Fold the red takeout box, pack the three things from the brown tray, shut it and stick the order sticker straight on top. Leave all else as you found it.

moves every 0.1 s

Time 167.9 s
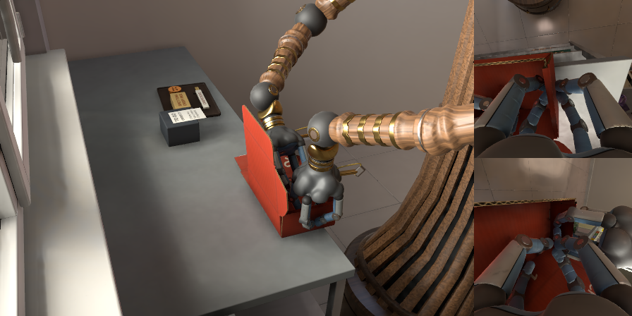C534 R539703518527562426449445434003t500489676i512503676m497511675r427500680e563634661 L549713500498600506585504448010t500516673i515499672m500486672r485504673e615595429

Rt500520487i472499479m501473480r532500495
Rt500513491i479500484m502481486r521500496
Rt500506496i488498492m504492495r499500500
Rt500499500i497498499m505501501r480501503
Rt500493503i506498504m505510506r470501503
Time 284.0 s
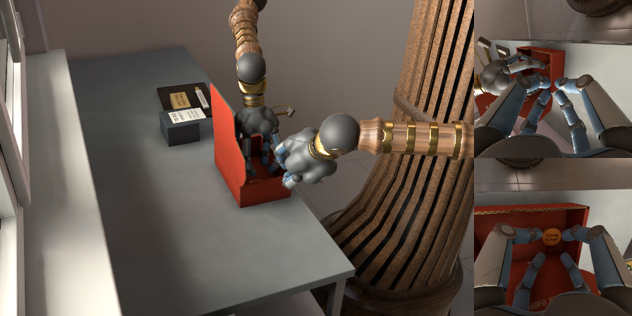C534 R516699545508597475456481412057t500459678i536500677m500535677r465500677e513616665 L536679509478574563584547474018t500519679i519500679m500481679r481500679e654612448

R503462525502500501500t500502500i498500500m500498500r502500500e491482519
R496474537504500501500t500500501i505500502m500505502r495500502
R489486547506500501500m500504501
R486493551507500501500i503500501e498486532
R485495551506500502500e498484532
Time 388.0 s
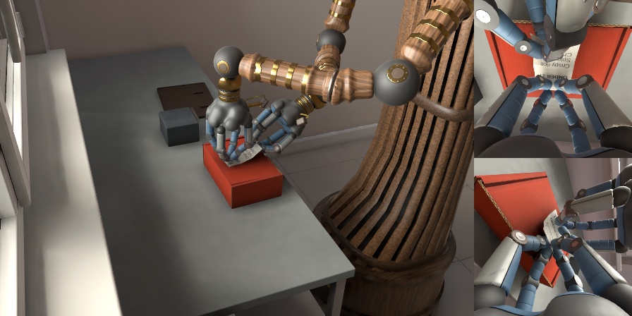C534 R512696564420550467447466578008t500481675i508498677m498508678r493495676e587665690 L494697553498600500594501465013t500517678i517500677m500484677r483500677e594624520

L502508501t500494497i490500495m500510495r510500495
L501505501t500501501i502500501m500498501r499500501
R501499501501500500500t500511494i475502483m502474482r522505485 Lt500502501i501500501m500499501r499500501
R500498500504497502500t500513492i472502479m502471478r524505482 Lt500499500i498500499m500502499r502500499
R500497499509494504500t500514492i471502479m502470478r525504481 Li494500497m500505497r504500498
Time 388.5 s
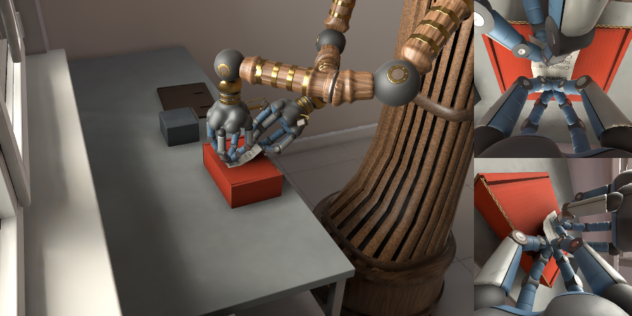C534 R512696564420550467446463575007t500481675i508498677m498508678r494495676e587665690 L495699553499600500594501465007t500514676i514500676m500487676r487500676e595625521

R500496499513492507500t500509495i481502486m502480485r516504488 Lt500499500i496500498m500504498r503500499
R500496498515490508500t500501501i501502497m502501496r497504498 Lt500506503i506500503m500494503r494500503
R500496499513491508500t500495504i515502502m502515501r484504503 Lt500506503
R500497500509494506500t500493504i518502503m502516502r482504504 Lt500506503i507499504m500493503
R500498501505497503500i514501503r480505505 Lt500505503i506499503m500494503r495499503
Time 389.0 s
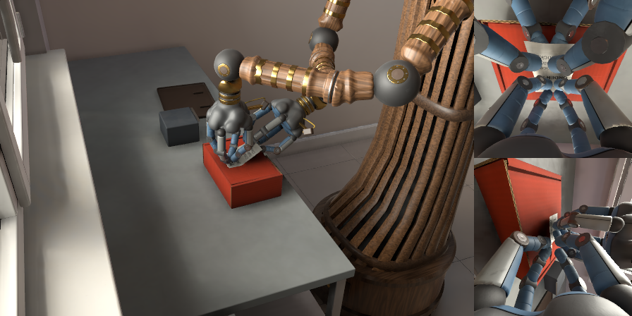C534 R511694563419547466442439555019t500482675i521500678m499521678r487495674e580664690 L495699553498600500594501465012t500516677i516500677m500485677r484500677e595625521

Rt500491504i506500501r480506505 Lt500505503i506499503m500494503
Rt500490504r479507506 Lt500505503r496500503
Rt500490505r479507507 Li505500503m500495503r496500503
Rt500489505r478508508 Lt500504503
Rt500489505r479509508 Lr495500502
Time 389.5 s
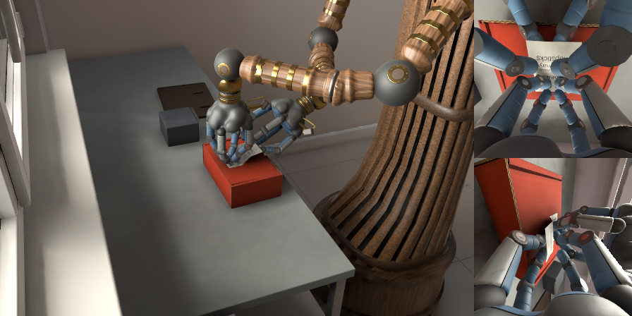C534 R511694563419547466442439554028t500478678i525500679m499525679r479495676e580663690 L495698553498600500594502465016t500518679i518500679m500482679r483500679e595625520

Rr479510507 Lt500504502m500495502r495500502
Rt500490504r480511507 Li504500502
Rr481512507 Lm500496502
Rr496504502 Lr496500502
R501500500r503501500
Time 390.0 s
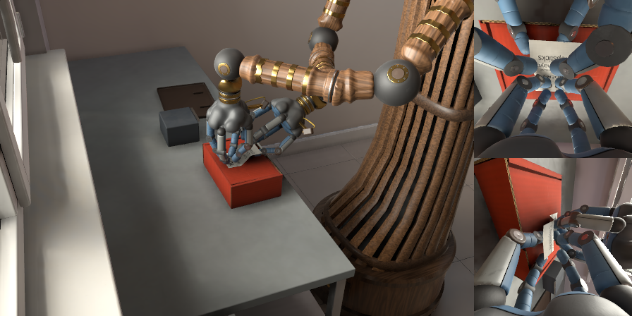C534 R511694563418547467442439554036t500469681i525500679m499525679r462507683e580663691 L495698553498600500594501465018t500519680i519500680m500481679r481500679e595625520

R504500501t500499500r507500498 Li503499501
R506499503t500502499r509495498 Lt500502501
R507498504t500503499r509494497 Lr497500501
R507498504t500504499r507494498 Lm499498501
Rt500506498 Lt500501500i501500500
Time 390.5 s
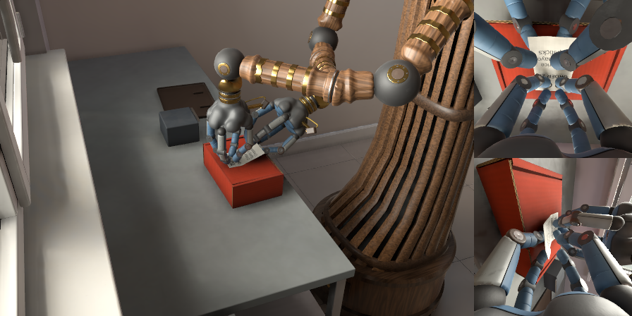C534 R513694564418547466443439554036t500469682i525500679m499525679r474500680e580663692 L495698553499600500594501465019t500520680i520500680m500481679r481500679e595625520

Rt500506497r502499499
Rt500507497 Li500499500r498499501
Rt500507497 Lt500499500m499498501r498499501
Rt500507497 Li499499500
Rt500506497 Lr498499501
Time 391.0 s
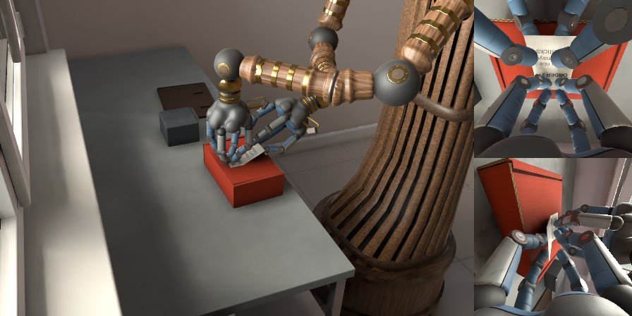C534 R514694564418547467442439554030t500475679i525500679m499525679r475500679e580664692 L495698553499600500594501465017t500519679i520499679m500482679r481500679e595625520

Li499500500m499498501
hold
Rt500503498 Li499500500r499499501
L500506500
L500508500i499500499e498499501
L500509500t500500499r499498501e498499501
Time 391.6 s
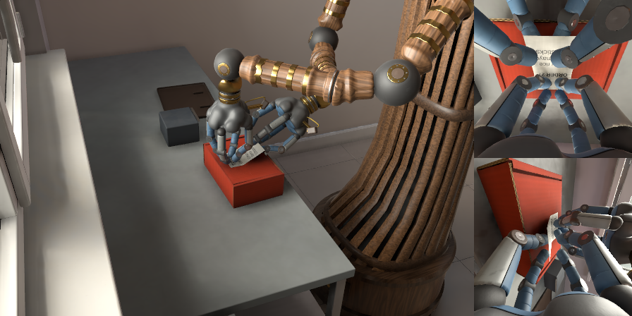C534 R514694564418547466442439554030t500476679i525500679m499525679r475500679e580663692 L495698553498600500594501465017t500519679i518500679m500482679r482501679e594624520

R503500502t500502498 L500510500i499501500m499498501
R504499502
R505498502 L502509501500500500500t500500501i500500501r497497502
R507498503 Lm497496502
R508498503t500504498 Li501500501m496496502r496496502
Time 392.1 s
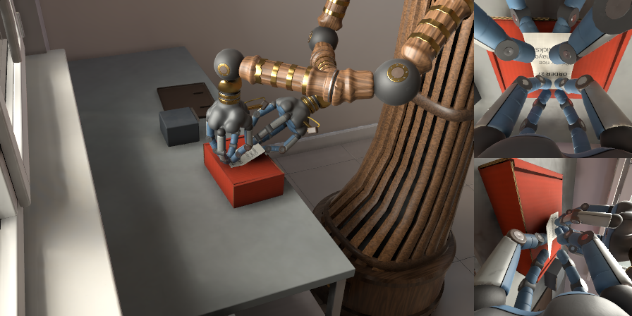C534 R515694565418547467443439554032t500473679i525500679m499525679r475500679e580663692 L494698553498600500594501465015t500518678i517500678m502483678r483501678e594624520

R509497502t500505498 L501509501i502500501
R508497502500499500500t500506498 Lt500501501m496496502
Lr495496503
Rt500501500 Li503500501
Rt500497501 Lt500502502
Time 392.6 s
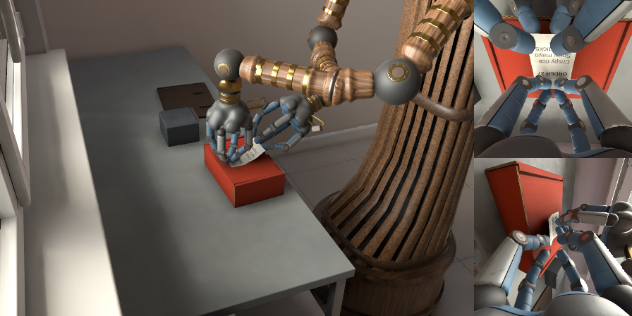C534 R517693566418547466443439554027t500478678i525500679m499525679r475500679e579663694 L494698553498600500594501465015t500517678i517500678m501482678r483500678e594624520

Lr494497503
Lt500503502
R500500500
R499501499 Lt500504502i503501502
Lt500505502r493498503
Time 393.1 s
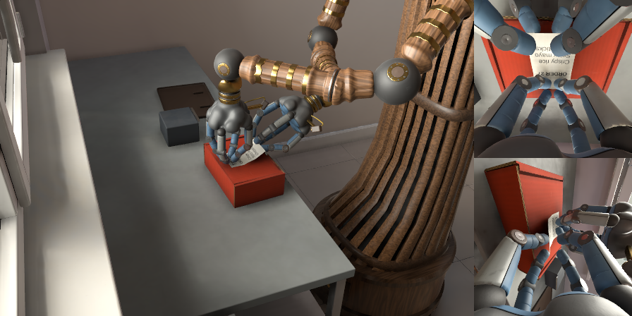C534 R517693566418547466442439554030t500475679i525500679m499525679r475500679e580663693 L494698553498600499594501465015t500516678i518500678m500482679r483499678e594624520

Lm498497502
Lt500505502
Lt500505502i503500502r493498504
R502499502 Lr492498504
R507499504 Lt500505502m499496502
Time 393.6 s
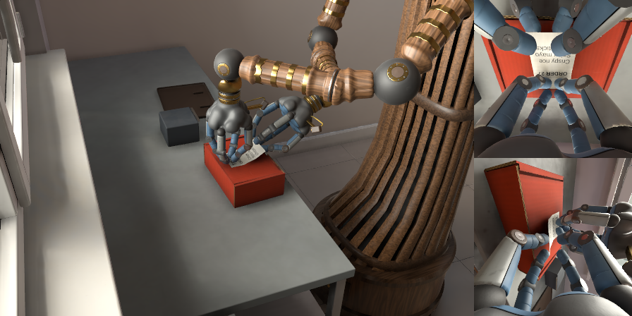C534 R517693566418547466442439554030t500475679i525500679m499525679r475500679e579663693 L494698553498600500594502465015t500517678i518501678m499483679r483500678e594624520

R512498506 Lr492497504
R515496508 Lt500505503
R515491512t500496500i504500500m501504500r496500500 L501508501m500495502r491497504
R513484521501499499500t500495500i505500500m501505500r495500500 L501506501t500505503i504499502
R507480529502497498500m500504500 L501504501r493498503
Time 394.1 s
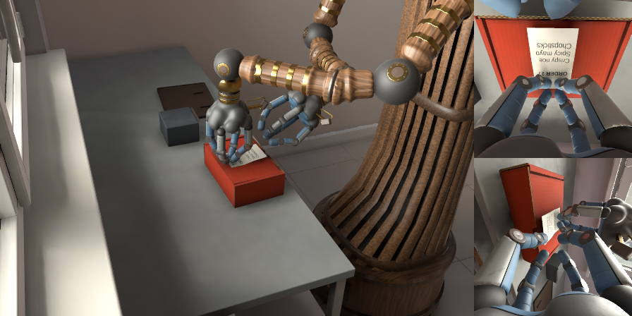C534 R525689572419547465442439553036t500472679i527500679m500528679r473500679e574661700 L494698553498600500594501465016t500517679i518501679m499482679r482499679e594624520

R495480536502495496500 Li504499502m500496502
R486481541503493496500
R483482542504492496500 L502504501t500506502m501497502
R483482542503492496500 Lr494499503
R483482541503493496500 Lt500505502i503499502
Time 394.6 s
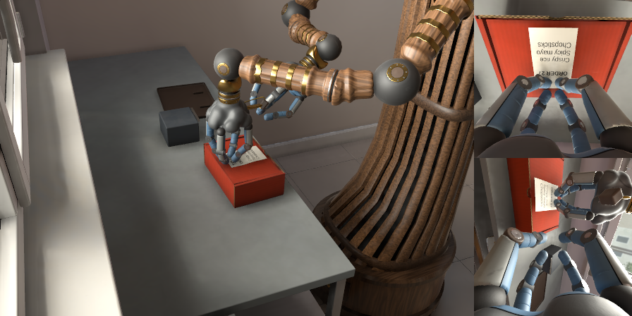C534 R519679593428554457431441542040t500470679i529500679m500530679r470500679e556647726 L494698553498600499594502465019t500520679i519500679m499481679r481499679e594624520

R484483538503493496500e476463546
R488486530502494497500e481466538 Lt500503502i502499501r495500502
R491490520501496498500 Lm502498501r496500502
R496495509 Lt500502501
Li502499501r497501502
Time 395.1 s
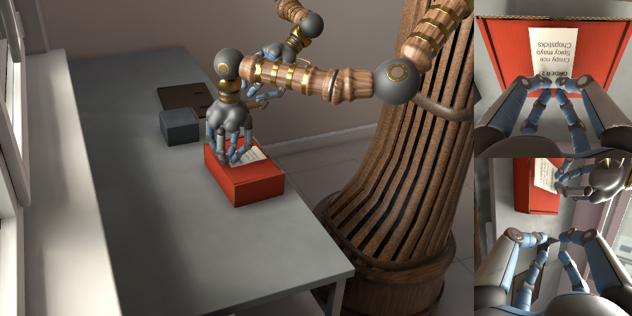C534 R513673607434559453425443533040t500470679i529500679m500530679r470500679e548633744 L494698553498600499594501465020t500520680i519500680m499481680r480499680e595624520

Lt500501501m502499500r497501501
hold
Lr498501501
Lt500501500i501500500m501500500
Lr499502501
Lt500500501
Lt500499500m500501499r499502500
Lr500502500
Li499500500m499501500
L501504501i499501500
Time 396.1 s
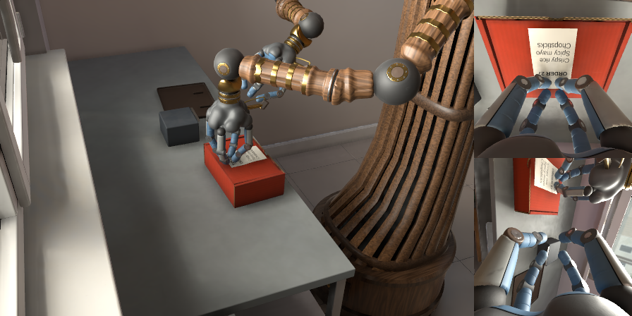C534 R513673607434559453425443534040t500470679i529500679m500530679r470500679e548633744 L494698553498600499594501465018t500519679i519499679m501482679r480500679e594624520

L501500501r501501500
L501495501t500501500i500501500m499499500r500501500
L503490501t500507500i506500500m500494500r494501500
L506487502t500512500i512500500m500488500r489499500
L506491502t500514500i515500500m500485500r485499500
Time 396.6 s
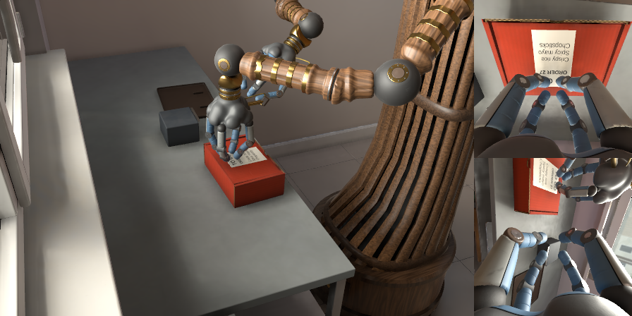C534 R513673607434559453425443534040t500470679i529500679m500530679r470500679e548633744 L495695554498600499594502465029t500526679i523500679m500476679r476501679e595624519

R502499500 L504496500i512500500
hold
Lm500497500r498500500
Li501500500
hold
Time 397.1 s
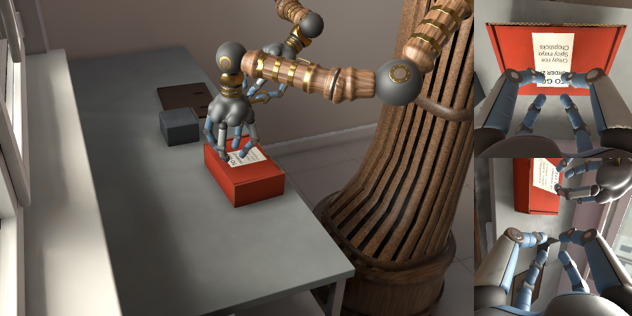C534 R513673607434559453425443534040t500470679i529500679m500530679r470500679e548633744 L496694554498600500594501465050t500535679i535500679m500465679r465500679e596624519

L504500501t500497500i496500500m500503500r503500500
L512500505t500495498i495500498m500506498r506500498
L519501509500501501500t500498500i499500500m500501500r501500500
L521501510t500497499i497500499m500503499r504500499
L519502508t500493497i490500496m500509496r510500496e511506497
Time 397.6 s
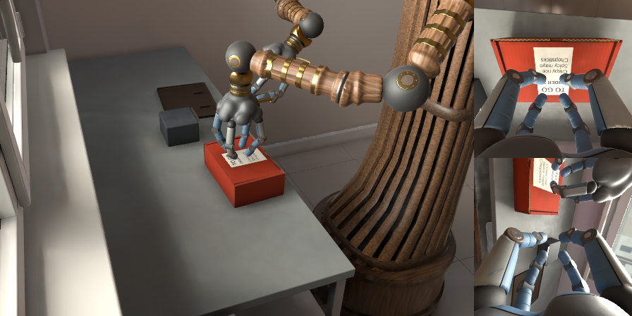C534 R513673607434559453425443534040t500470679i529500679m500530679r470500679e548633744 L502694557497600500593503464043t500531679i532500678m500468678r469500679e601628518

L512507504499500500500t500501500i500500501m500500501r499500500
L504510501r497500502
L501511500t500504502r495500502
L501509500r498500501
L502504501
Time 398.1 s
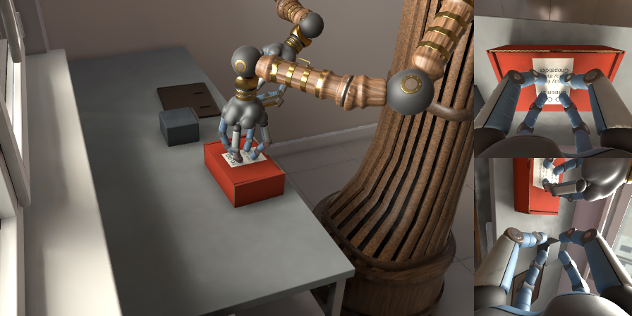C534 R513673607434559453425443534040t500470679i529500679m500530679r470500679e548633744 L505699558497600499593502464042t500532679i531500679m500469679r469500679e603630518

hold
hold
L502501501m500499500
L503494501r499500500
L506488502
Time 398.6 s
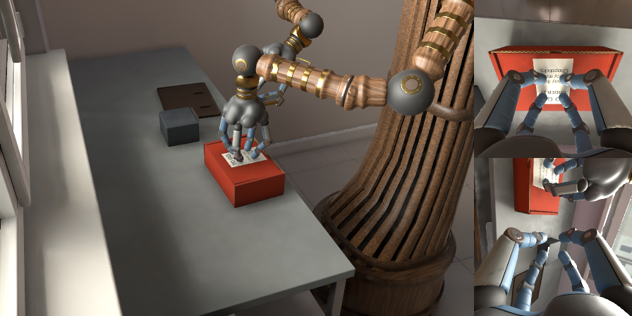C534 R513673607434559453425443534040t500470679i529500679m500530679r470500679e548633744 L506697558497600499593502464043t500531679i531500679m500468679r469500679e604630518

L512489505
R502499500 L516497507
L511505504
L504508501
L501510500
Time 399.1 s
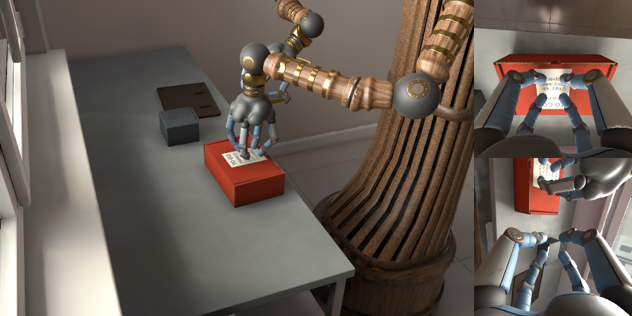C534 R513673607434559453425443534040t500470679i529500679m500530679r470500679e548633744 L510697560497600499593502464043t500531679i531500679m500468679r468500679e607632518

L501509500
L501504500
hold
hold
L501494500e497496496
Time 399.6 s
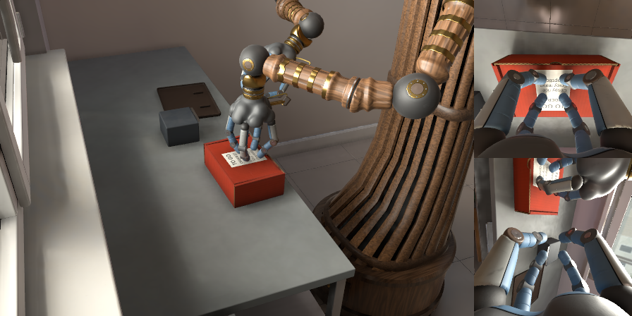C534 R513673607434559453425443534040t500470679i529500679m500530679r470500679e548633744 L510699560497600499593502464043t500531679i531500679m500468679r468500679e607633518

L502484499t500504500i504500500m500497500r496500500
L504476494501501501500t500509500i509500500m500491500r491500500
Rt500497500i503500500m500503500r497500500 L508474487502501501500t500514500i514500500m500486500r486500500
Rt500491500i509500500m500509500r491500500 L514474475504502501500t500516500i517500500m500483500r483500500
Rt500487500i514500500m500514500r486500500 L519475464505503501500t500517500i518500500m500482500r482500500
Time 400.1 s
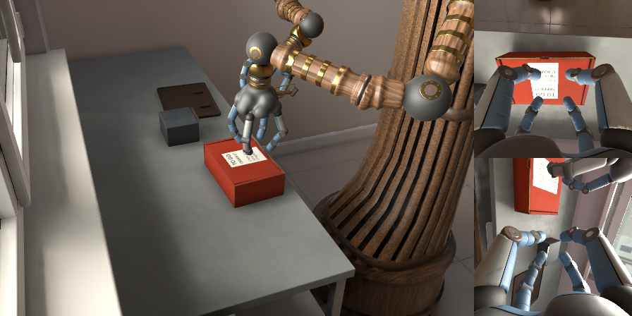C534 R513673607434559453425443534047t500467679i532500679m500533679r467500679e548633744 L513687554496600502593505463071t500546679i545500679m500455679r455500678e612631512

Rt500484500i517500500m500517500r483500500 L521476459506503501500t500517500i518500500m500482500r482500500e529494477
Rt500483500i518500500m500518500r482500500 L522476459506503501500t500517500i518500500m500482500r482500500e528492478
Rt500483500i518500500m500518500r482500500 L522475459506503501500t500512500i514500500m500486500r486500500e527492480
Rt500483500i518500500m500518500r482500500 L521476461505503501500t500507500e525493482
Rt500485500i516500500m500516500r484500500 L517480468504502501500e519493487
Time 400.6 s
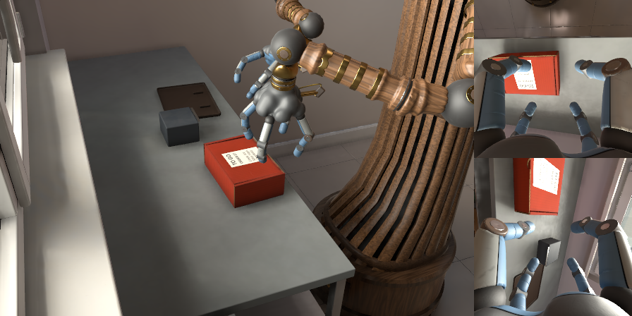C534 R513673607434559453425443534100t500440679i559500679m500559679r441500679e548633744 L525674532493599513590512458117t500569679i568500679m500432679r431500679e629628500

L513486477503501500500e513494491
L507492488502501500500
hold
hold
hold
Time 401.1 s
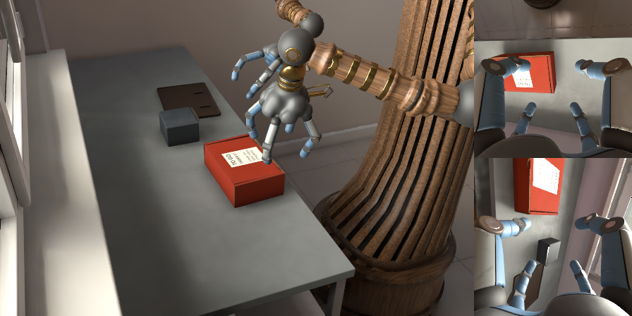C534 R513673607434559453425443534119t500430679i569500679m500569679r431500679e548633744 L528670526493598516589514457119t500569679i570500679m500430679r430500679e633626498

hold
hold
hold
R502499501
hold
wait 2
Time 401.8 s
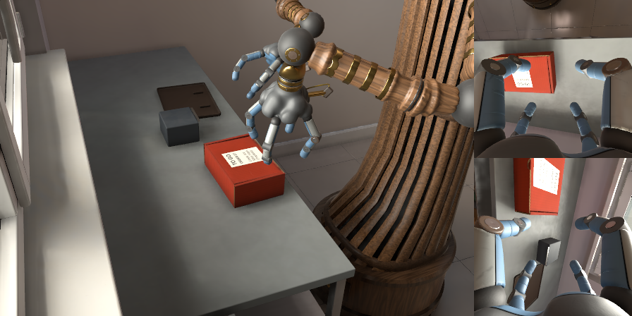C534 R513673607434559453425443534119t500430679i569500679m500569679r431500679e548633744 L528670526493598516589514457119t500569679i570500679m500430679r430500679e633626498

hold
hold
hold
hold
hold
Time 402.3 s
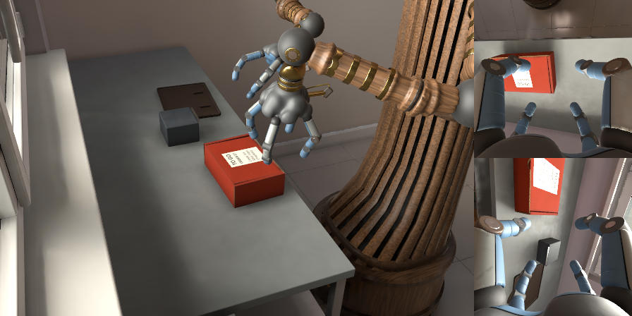C534 R513673607434559453425443534119t500430679i569500679m500569679r431500679e548633744 L528670526493598516589514457119t500569679i570500679m500430679r430500679e633626498

done
